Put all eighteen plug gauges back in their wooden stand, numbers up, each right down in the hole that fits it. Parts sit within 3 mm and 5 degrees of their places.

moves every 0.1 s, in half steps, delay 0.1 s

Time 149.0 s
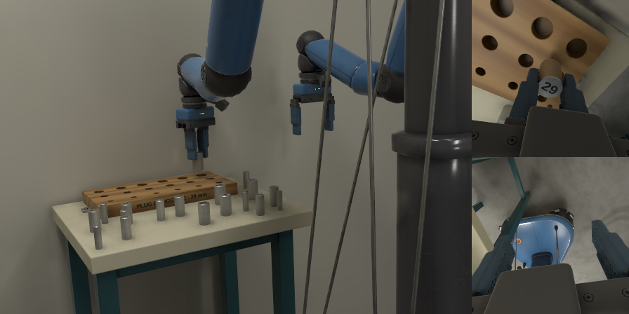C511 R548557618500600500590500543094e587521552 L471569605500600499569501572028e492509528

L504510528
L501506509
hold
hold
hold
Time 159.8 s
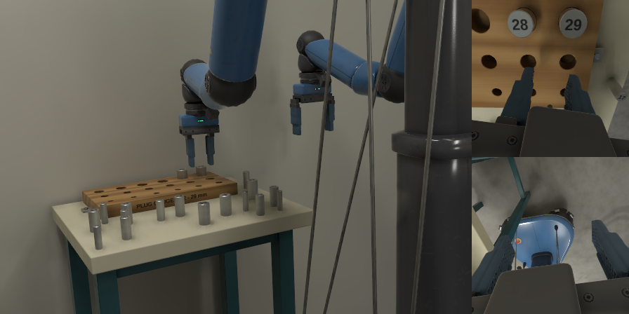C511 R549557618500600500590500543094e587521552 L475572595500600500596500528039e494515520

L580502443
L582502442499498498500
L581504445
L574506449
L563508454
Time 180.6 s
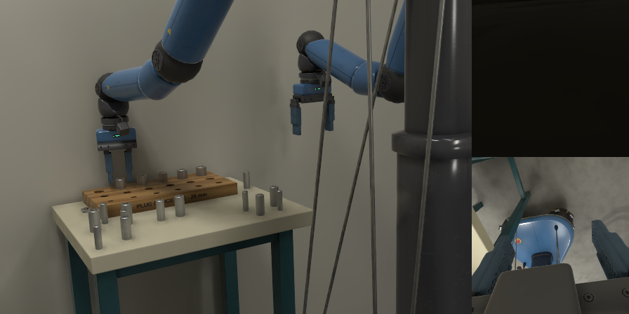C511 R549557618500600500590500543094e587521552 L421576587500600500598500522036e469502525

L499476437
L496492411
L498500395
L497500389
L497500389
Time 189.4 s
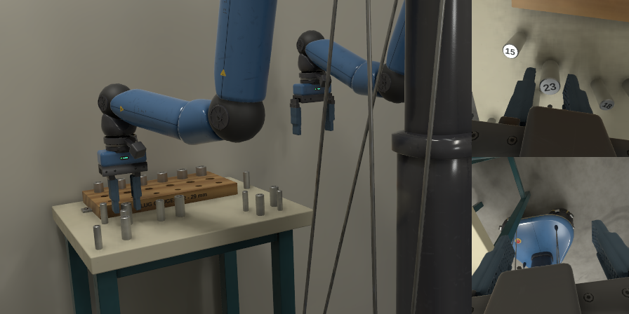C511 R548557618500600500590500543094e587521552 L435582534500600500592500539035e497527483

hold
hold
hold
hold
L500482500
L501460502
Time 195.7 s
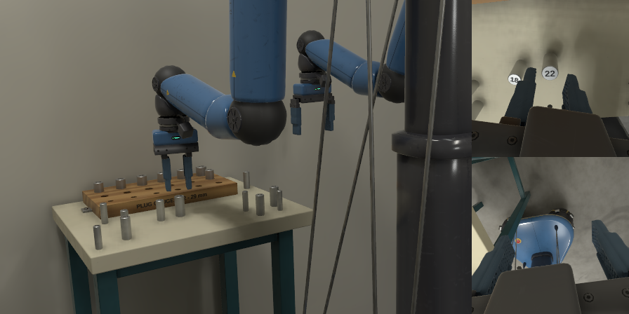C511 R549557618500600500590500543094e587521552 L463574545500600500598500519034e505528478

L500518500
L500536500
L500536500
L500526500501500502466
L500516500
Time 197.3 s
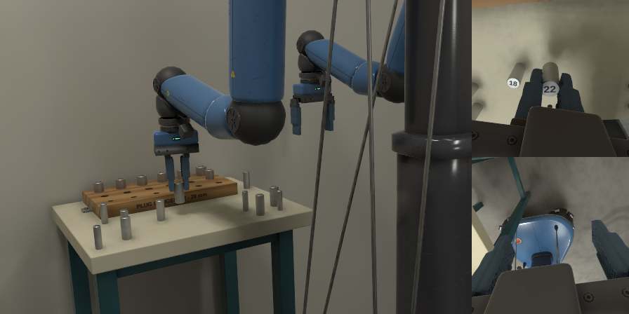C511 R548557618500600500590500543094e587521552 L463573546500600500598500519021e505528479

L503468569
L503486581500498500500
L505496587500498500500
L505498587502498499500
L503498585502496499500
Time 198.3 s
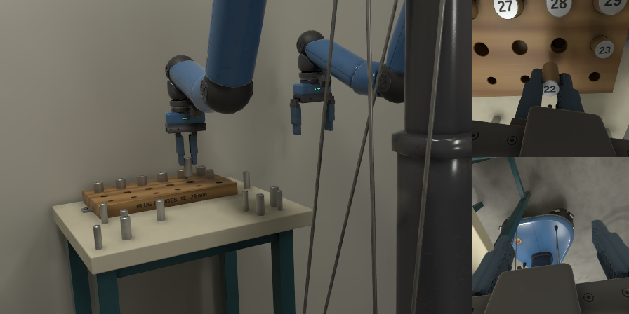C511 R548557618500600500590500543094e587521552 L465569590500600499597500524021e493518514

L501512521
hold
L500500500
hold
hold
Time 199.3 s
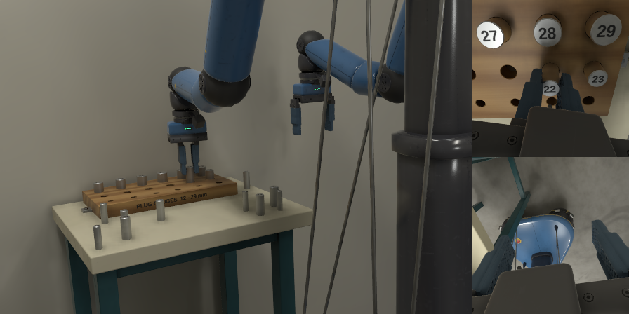C511 R548557618500600500590500543094e587521552 L465577594500600500597500524021e492515519

L500516500500500500512
L500508500
L500504500
hold
hold
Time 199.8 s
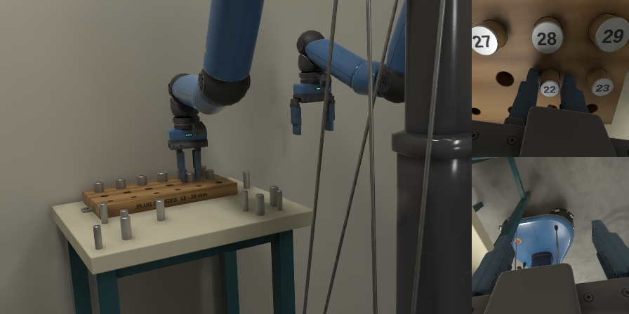C511 R549557618500600500590500543094e587521552 L465580594500600500597500524033e491514519

hold
hold
hold
L502486499
L502474499
L505470497
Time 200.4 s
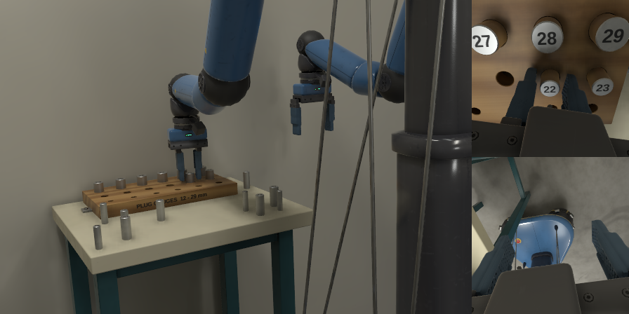C511 R549557618500600500590500543094e587521552 L465579594500600500597500524033e491514519

L511474491
L530484477
L549494462
L567500449
L576500441
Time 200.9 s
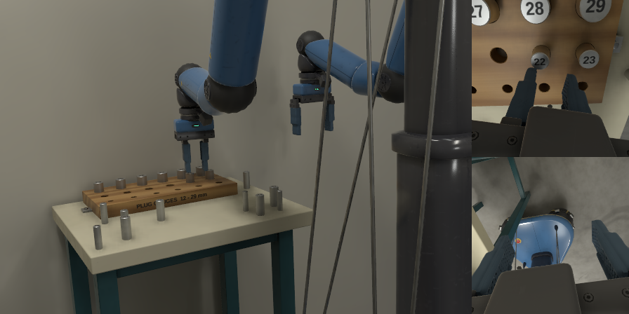C511 R548557618500600500590500543094e587521552 L471574589500600500597500524033e495518513

L581500438
L581500438
L580500439
L581500440
L582502439
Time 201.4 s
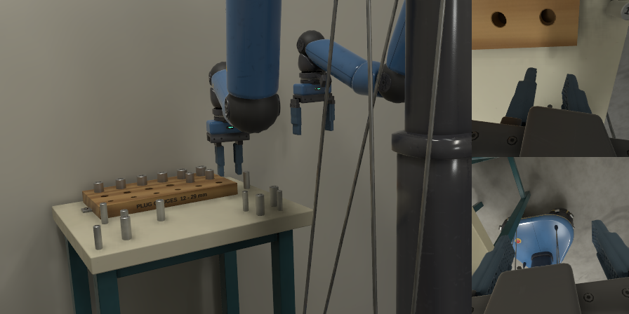C511 R549557618500600500590500543094e587521552 L493574573499600500597500524033e504525494

L578502440
L571500444
L562500452
L544500468
L523500483
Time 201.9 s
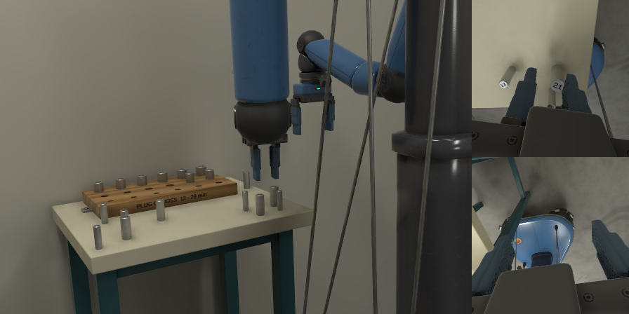C511 R549557618500600500590500543094e587521552 L513574557499600500597501524033e507528478

hold
hold
hold
hold
L502518499
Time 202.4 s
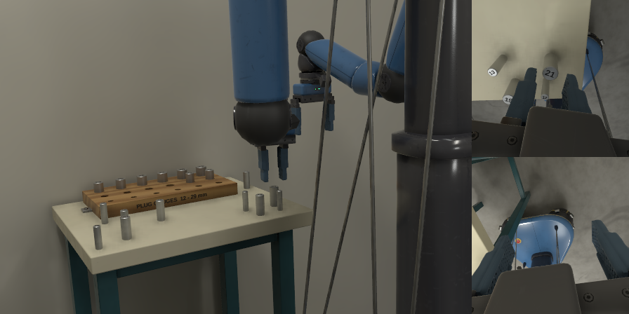C511 R548557618500600500590500543094e587521552 L516574555500600500597500524033e507528477

L500536500
L500536500
L500526500502500499467
L500516500
L500506500500500500500
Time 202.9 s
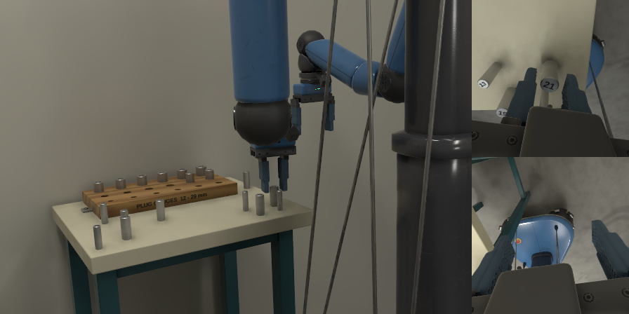C511 R549557618500600500590500543094e587521552 L516581555500600500597500524033e507528476

hold
L500500500
hold
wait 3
L500482500
L500462500
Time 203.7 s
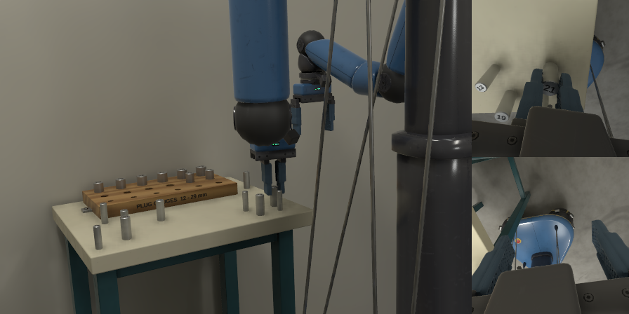C511 R549557618500600500590500543094e587521552 L516582555500600500597500524020e507528476

L497446502
L489440505500498500500
L469456515500492500500
L447476528500488500500
L429490537498486501500
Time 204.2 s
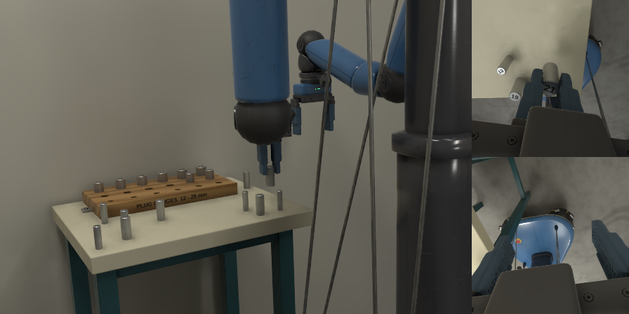C511 R549557618500600500590500543094e587521552 L513570557500600500596500527020e507528479

L419498541498486501500
L416500543501484502500
L414498544501482502500
L416498543501484502500
L416498543501484502500
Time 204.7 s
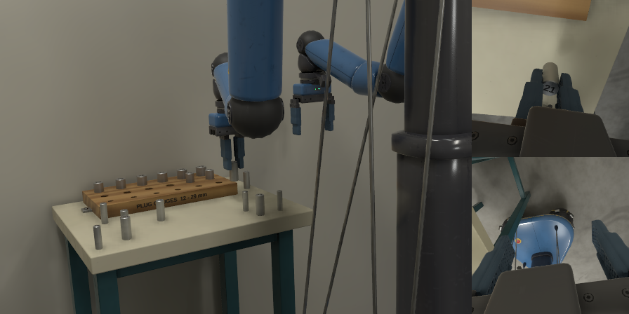C511 R548557618500600500590500543094e587521552 L491569568500600500591500541020e504526491

L416500543501484502500
L416500543500484500500
L414500544500482500500
L416502543501482502500
L424506538501486502500
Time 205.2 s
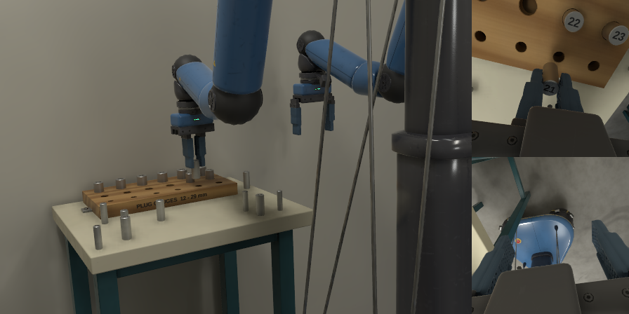C511 R549557618500600500590500543094e587521552 L468569580501600500584500555020e495521506

L435510531501488502500
L457510522501492502500
L479508511501496502500
L493504504
hold
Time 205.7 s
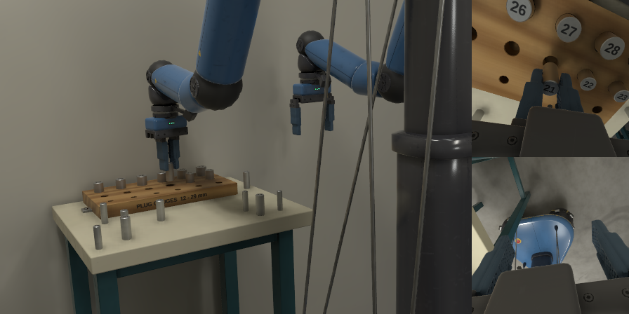C511 R548557618500600500590500543094e587521552 L453572587500600500578500563020e488516515

L502498499500500500500
L500498500
hold
L500500500
L500508500
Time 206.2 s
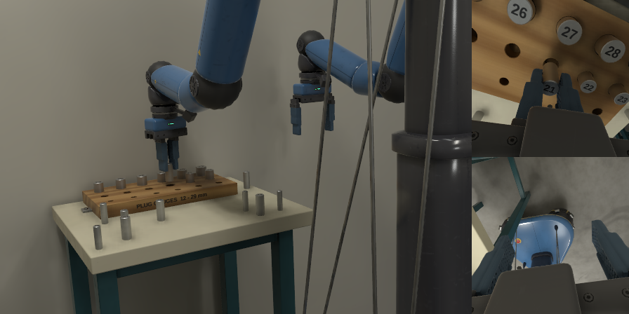C511 R549557618500600500590500543094e587521552 L452572588500600500578500563020e487515516

L501518502
L501526502
L502530499
L500526500
L500518500500500500512
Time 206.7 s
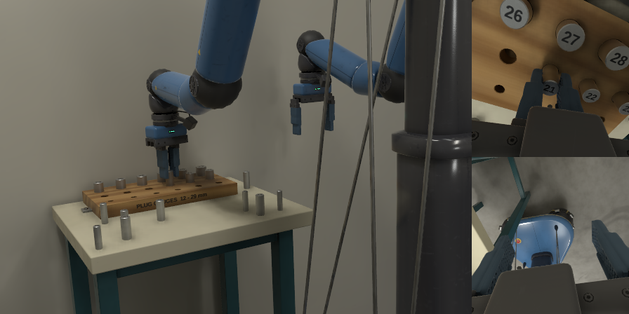C511 R549557618500600500590500543094e587521552 L453578588500600500578500563020e487515516

L500508500
L500504500
hold
L500500500
hold
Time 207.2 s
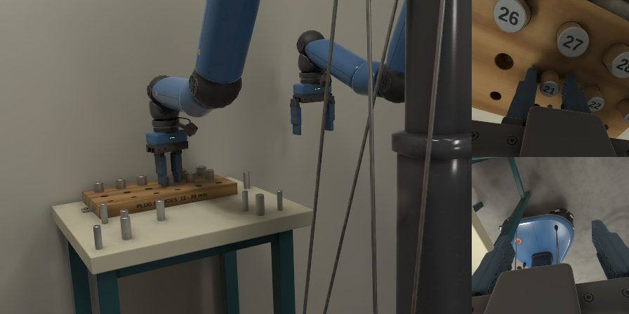C511 R549557618500600500590500543094e587521552 L453581588500600500578500563032e487515516

hold
hold
hold
L500484500
L499470498
L500462493
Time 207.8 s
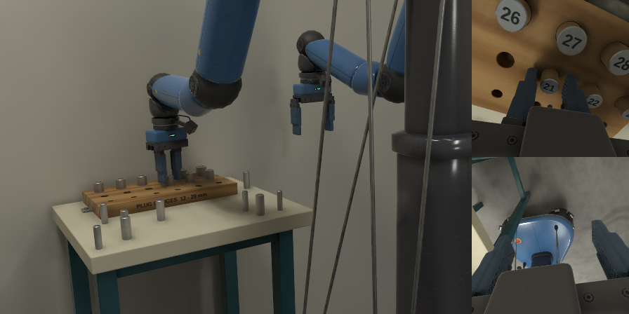C511 R548557618500600500590500543094e587521552 L452578588500600500578500563032e487515516

L498464485
L495476461
L489492434
L485500412
L483500400
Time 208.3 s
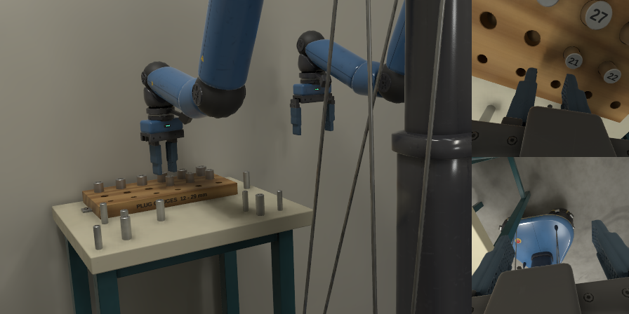C511 R549557618500600500590500543094e587521552 L451572577500600500578500563032e489519509

L482500396
L482500396
L482502396
L482502396
L482500396
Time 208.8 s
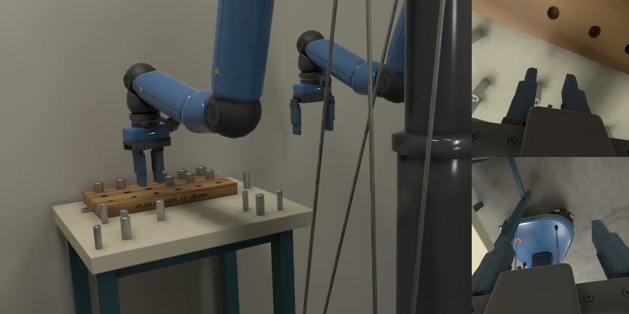C511 R549557618500600500590500543094e587521552 L446572548500600501578500563032e495526489

L482500396
L482502396
L483504397
L484506406
L485508420
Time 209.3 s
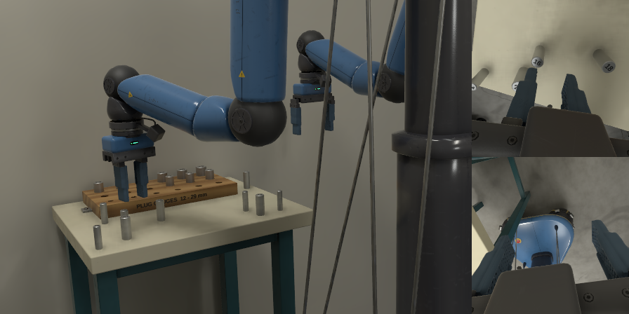C511 R548557618500600500590500543094e587521552 L441572520500600501578499563032e505528476

L489508445
L494508471
hold
L499502498
hold
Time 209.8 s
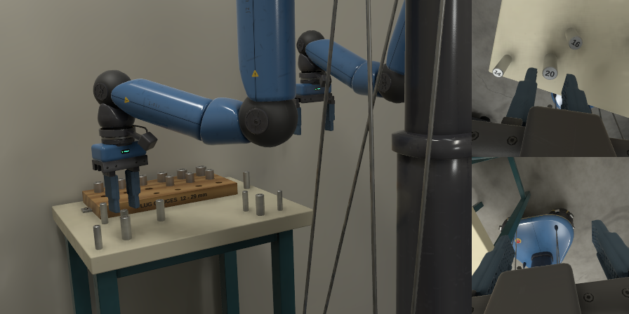C511 R549557618500600500590500543094e587521552 L439574510500600500578500563032e509528473

L500500500500498500500
hold
hold
L502518499
L502534499
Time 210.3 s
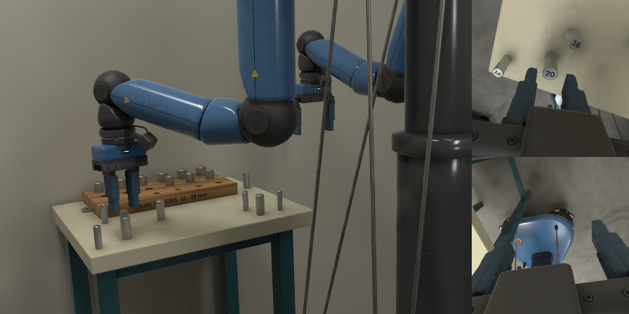C511 R549557618500600500590500543094e587521552 L439575510500600500577500563032e509528473

L500534500
L500526500500500500468
L500516500
L500506500
hold
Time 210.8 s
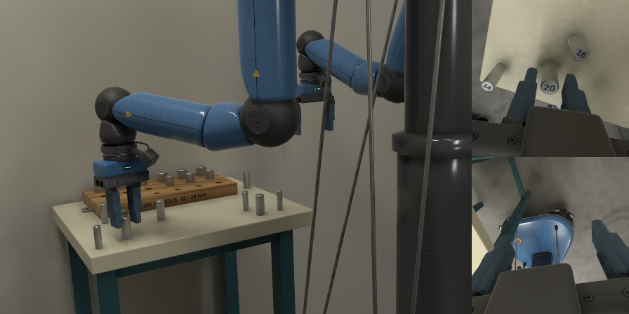C511 R548557618500600500590500543094e587521552 L439582510500600500577500563032e510528473

hold
hold
hold
hold
L500482500
L500462500
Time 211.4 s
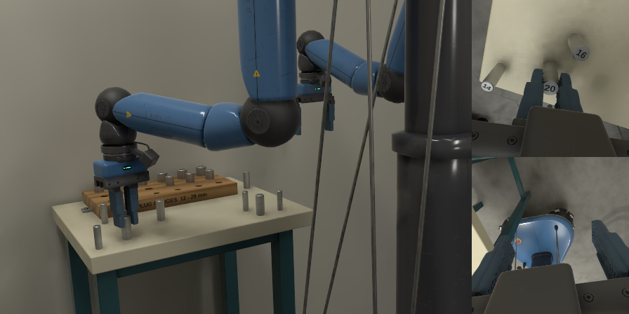C511 R548557618500600500590500543094e587521552 L439582510500600500577500563019e510528473

L500446504
L501440513500502500500
L501454535500504500500
L501476558500504500500
L500492580500506500500
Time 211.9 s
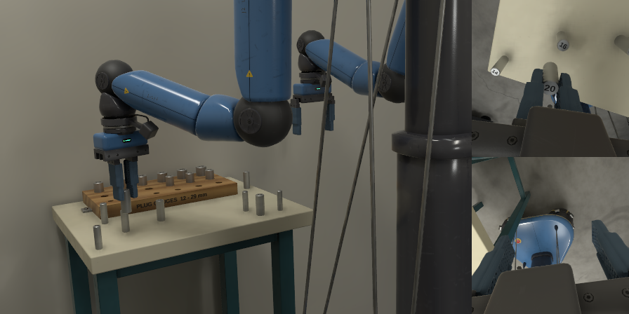C511 R549557618500600500590500543094e587521552 L439569515500600500579500562019e507528475

L501498592500508500500
L500500594502508499500
L501500596502506499500
L503498595502506499500
L503498595500508500500
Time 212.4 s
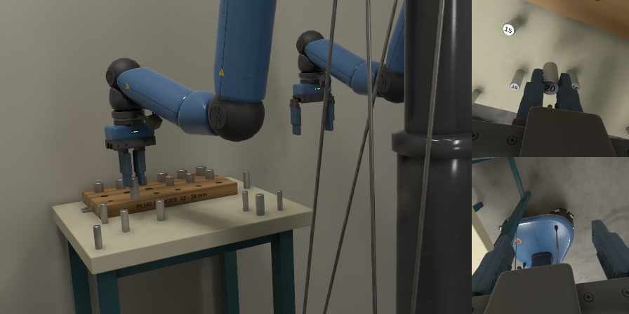C511 R548557618500600500590500543094e587521552 L440569541500600499582500557019e497527485

L500498594500508500500
L500498594503506501500
L501500596503506501500
L502502593502508499500
L501506584500508500500
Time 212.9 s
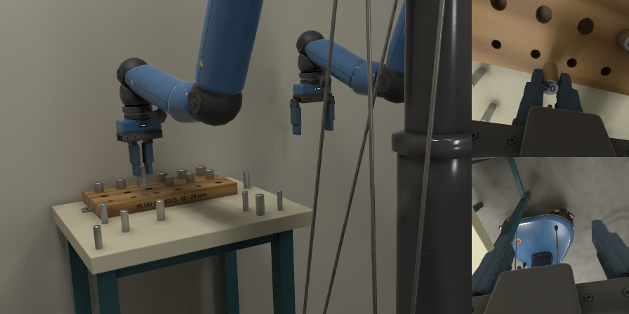C511 R548557618500600500590500543094e587521552 L440569567500600499586500551019e487521501

L501510573501506502500
L500510549
L501508525502502499500
L500504507
hold
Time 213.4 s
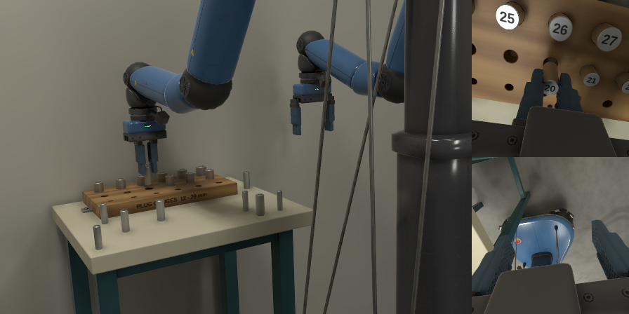C511 R548557618500600500590500543094e587521552 L440572581500600500588500547019e483515514

hold
hold
L502510499
L502520499
L500528500
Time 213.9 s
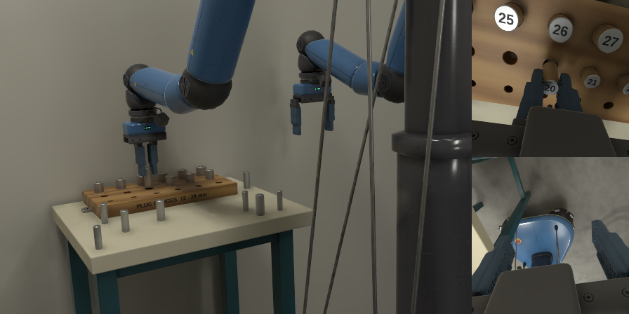C511 R549557618500600500590500543094e587521552 L440574581501600500588500547019e483515514

L500530500
L499524498
L499516498501500502512
L500508500
L502504499
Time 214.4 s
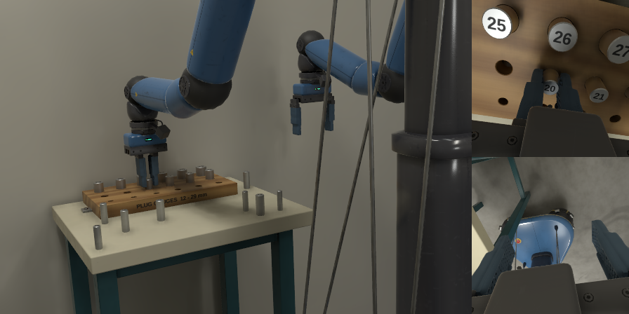C511 R549557618500600500590500543094e587521552 L440580581500600500588500547019e483515514

hold
L500502500
hold
hold
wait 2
L500486500
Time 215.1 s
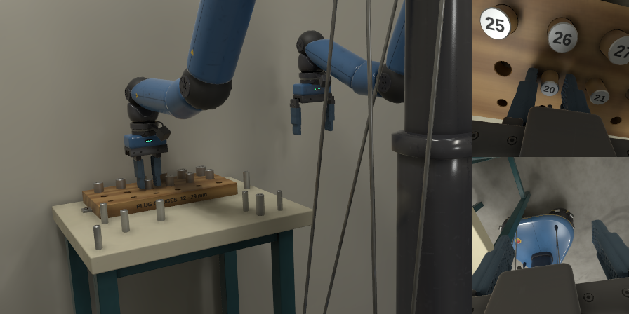C511 R548557618500600500590500543094e587521552 L440581581500600500588500547031e483515514

L500474500
L505470497
L513474490
L533484477
L558494464
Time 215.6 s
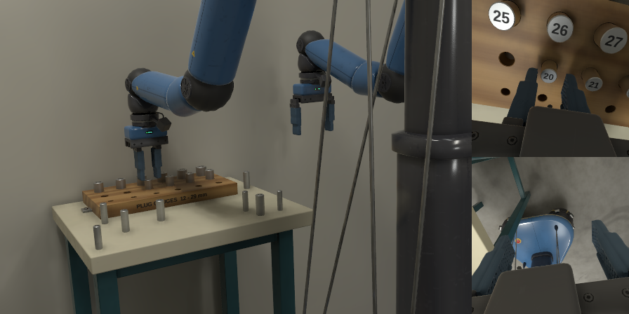C511 R548557618500600500590500543094e587521552 L441575580500600500588500547031e484516512

L576500452
L586500444
L589500442
L590500444
L590502444
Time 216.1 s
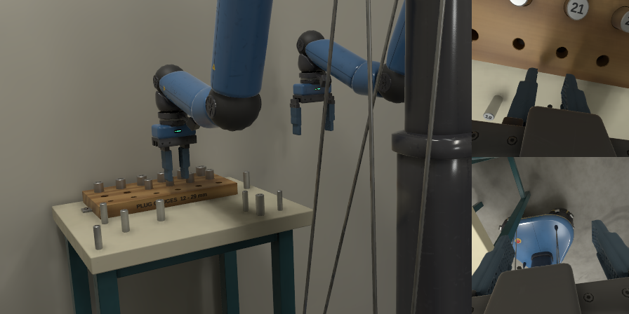C511 R549557618500600500590500543094e587521552 L462574568499600500588500547031e497525496

L591502441
L589502442
L590500444
L592500443
L590502444
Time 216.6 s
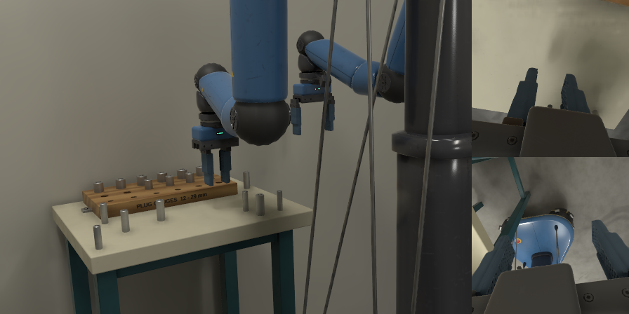C511 R549557618500600500590500543094e587521552 L486574552499600500588501547031e507528475

L580502448
L569500455
L546500471
L525502487
L511502495
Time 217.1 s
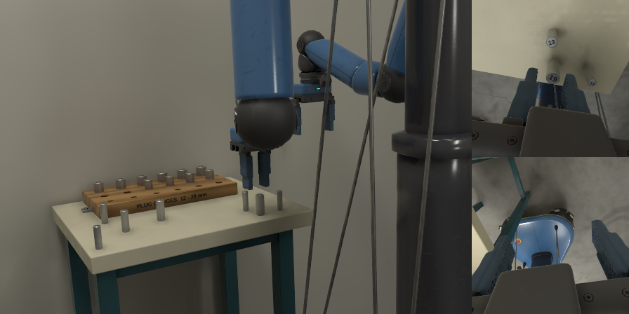C511 R549557618500600500590500543094e587521552 L506574539499600500588501547031e507526460

hold
hold
hold
L500518500
L500534500
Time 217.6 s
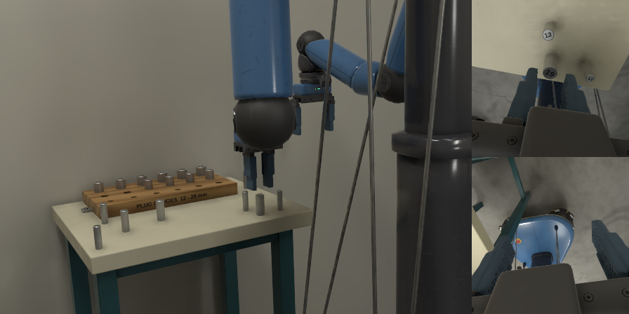C511 R549557618500600500590500543094e587521552 L507575539500600500588500547031e507526459

L500534500
L500526500500500500469
L500516500
L500508500
hold
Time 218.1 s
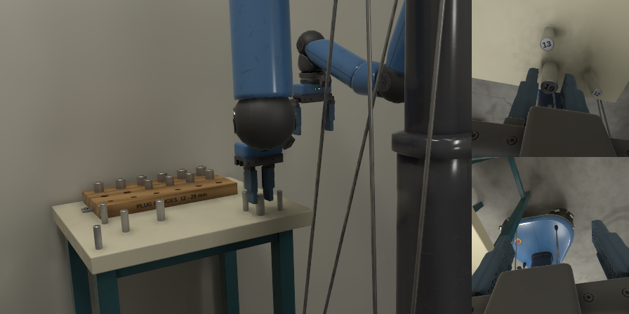C511 R548557618500600500590500543094e587521552 L507582539500600500588500547022e507526459

hold
hold
hold
L500482500
L500464500
L498446501
